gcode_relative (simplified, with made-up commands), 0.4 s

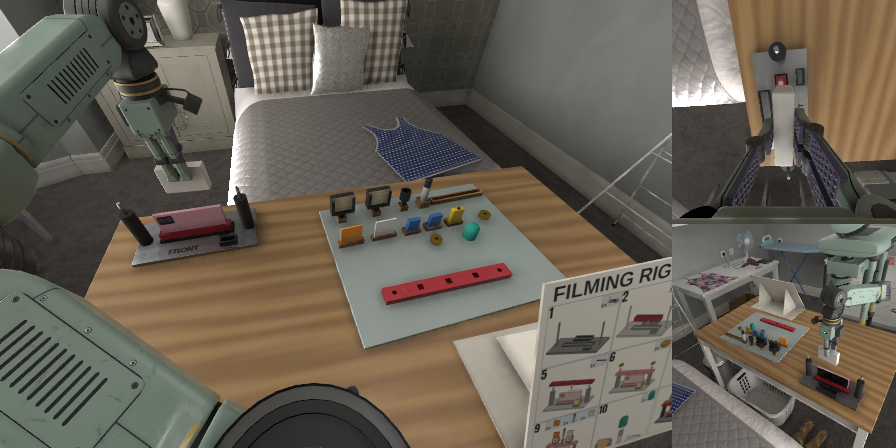R 765 199 204, 0 -1 -100, -100 6 0, 21. Base. Head -12 46. Camera 235 -16 530, 68 -14 -72, -20 -98 0

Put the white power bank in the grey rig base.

G91 G1 X36.3 Y23.2 Z-55.0 A0.0 B-0.2 C3.6 S10.6
